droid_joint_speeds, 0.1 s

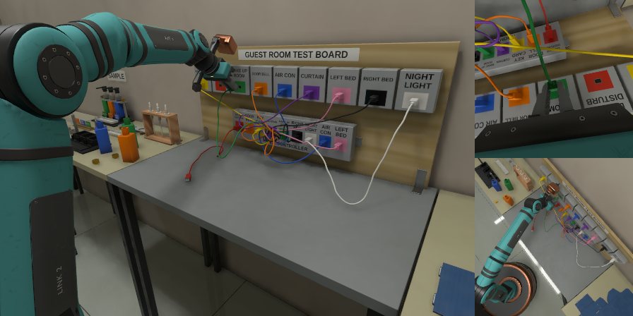R joints -42 11 83 -28 41 36, 753 533 270, 73 25 -64, -33 94 0, 16. Camera 208 -393 446, 47 79 -39, 85 -53 -5

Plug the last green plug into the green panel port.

[0.03, 0.08, -0.10, 0.04, 0.00, -0.05, 1.00]
